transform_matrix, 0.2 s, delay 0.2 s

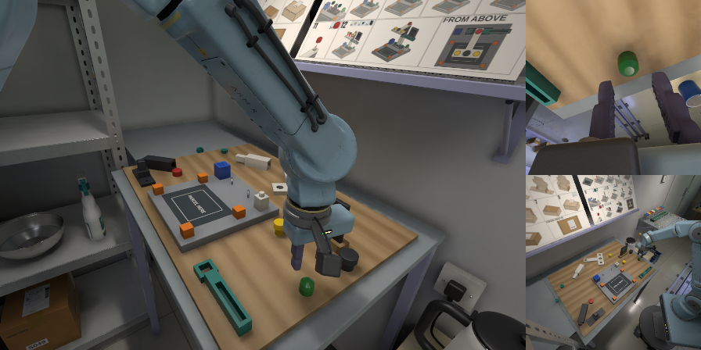R 371 -355 79, 1 0 -100, 57 -82 0, 35. Camera 43 -358 392, 87 19 -44, 24 -97 5
matrix: 0.819 0.574 0.006 0.371 0.574 -0.819 0.000 -0.355 0.005 0.003 -1.000 0.079; gripper: 0.035

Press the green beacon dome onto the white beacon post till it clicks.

matrix: 0.821 0.571 0.005 0.365 0.571 -0.821 0.002 -0.360 0.005 0.001 -1.000 0.078
